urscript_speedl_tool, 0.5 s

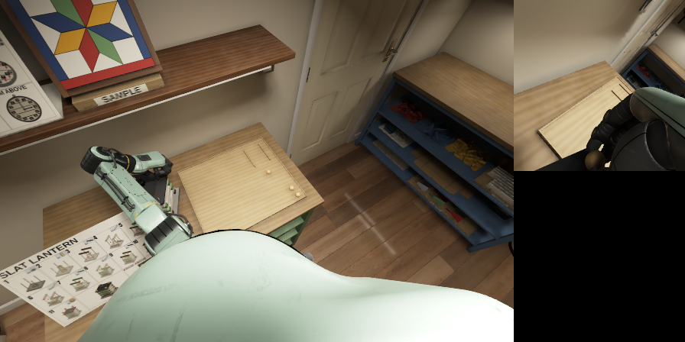R -401 749 481, 0 100 0, 72 0 70, 13, tips 16 40 148, 31 72 149, 8 72 149, -13 51 67. Base. Camera 936, 0 83 55, 100 0 0

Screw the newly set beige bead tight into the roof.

speedl(in_tool([0.001, -0.001, 0.001, 0.00, 0.00, 0.00]), a=5)
rq_move(216)
set_thumb([-0.017, -0.045, 0.012])
set_index([0.005, 0.020, 0.006])
set_middle([0.002, 0.020, 0.008])
set_ring([0.000, 0.000, 0.000])
set_base([0.000, 0.000, 0.000])
